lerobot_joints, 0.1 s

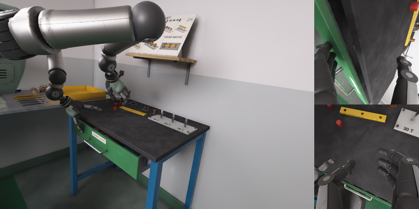R joints 117 62 -120 136 -55 -26 -128, 517 -221 934, 58 16 -80, 26 -97 -1, 45, tips 0 -32 145, 23 31 146, 0 31 147, -23 30 147. L joints 98 -2 -131 120 -47 -58 -5, 458 -63 788, 65 -32 -69, 61 -32 72, 126, tips 0 76 145, 23 -76 146, 0 -74 147, -23 -74 147. Torso joints 665. Base. Camera -159 -790 1153, 87 43 -25, 47 -88 11
{"right_j1.pos": 117.3, "right_j2.pos": 62.4, "right_j3.pos": -119.9, "right_j4.pos": 136.3, "right_j5.pos": -55.4, "right_j6.pos": -25.7, "right_j7.pos": -128.0, "right_grip.pos": 35, "right_thumb_x.pos": 0.0, "right_thumb_y.pos": -31.9, "right_thumb_z.pos": 144.9, "right_index_x.pos": 23.0, "right_index_y.pos": 30.7, "right_index_z.pos": 146.2, "right_middle_x.pos": 0.0, "right_middle_y.pos": 30.5, "right_middle_z.pos": 146.6, "right_ring_x.pos": -23.0, "right_ring_y.pos": 30.5, "right_ring_z.pos": 146.7, "left_j1.pos": 98.3, "left_j2.pos": -1.7, "left_j3.pos": -130.9, "left_j4.pos": 120.3, "left_j5.pos": -46.9, "left_j6.pos": -58.3, "left_j7.pos": -4.7, "left_grip.pos": 100, "left_thumb_x.pos": 0.0, "left_thumb_y.pos": 75.5, "left_thumb_z.pos": 144.9, "left_index_x.pos": 23.0, "left_index_y.pos": -75.6, "left_index_z.pos": 145.8, "left_middle_x.pos": 0.0, "left_middle_y.pos": -73.8, "left_middle_z.pos": 146.7, "left_ring_x.pos": -23.0, "left_ring_y.pos": -73.8, "left_ring_z.pos": 146.8, "t1.pos": 665.1, "forward.pos": 0.0, "left.pos": 0.0, "turn_left.pos": 0.0}

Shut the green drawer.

{"right_j1.pos": 117.2, "right_j2.pos": 62.3, "right_j3.pos": -119.9, "right_j4.pos": 136.1, "right_j5.pos": -55.2, "right_j6.pos": -25.7, "right_j7.pos": -128.2, "right_grip.pos": 36, "right_thumb_x.pos": 0.0, "right_thumb_y.pos": -31.7, "right_thumb_z.pos": 144.6, "right_index_x.pos": 23.0, "right_index_y.pos": 31.0, "right_index_z.pos": 146.1, "right_middle_x.pos": 0.0, "right_middle_y.pos": 30.8, "right_middle_z.pos": 146.5, "right_ring_x.pos": -23.0, "right_ring_y.pos": 30.2, "right_ring_z.pos": 146.7, "left_j1.pos": 98.5, "left_j2.pos": -1.5, "left_j3.pos": -132.3, "left_j4.pos": 119.1, "left_j5.pos": -42.2, "left_j6.pos": -59.2, "left_j7.pos": -8.9, "left_grip.pos": 100, "left_thumb_x.pos": 0.0, "left_thumb_y.pos": 75.2, "left_thumb_z.pos": 144.4, "left_index_x.pos": 23.0, "left_index_y.pos": -60.7, "left_index_z.pos": 150.7, "left_middle_x.pos": 0.0, "left_middle_y.pos": -73.1, "left_middle_z.pos": 147.1, "left_ring_x.pos": -23.0, "left_ring_y.pos": -73.7, "left_ring_z.pos": 146.9, "t1.pos": 665.3, "forward.pos": 0.0, "left.pos": 0.0, "turn_left.pos": 0.0}
